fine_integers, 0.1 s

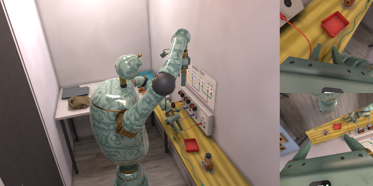R 333 -101 587, 0 0 -100, 0 100 0, 110. L 389 155 57, 37 -54 -75, -83 -56 0, 36. Base. Camera 80 -1139 1072, 3 89 -46, 99 -8 -8
33318,-10116,58697,13,-31374,11,11000,38859,15520,5734,23578,-12507,8923,3628,0,0,0

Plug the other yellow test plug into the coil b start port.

33301,-10071,58705,11,-31376,6,11000,38756,15124,4991,23300,-12846,8877,3628,22,4,-5
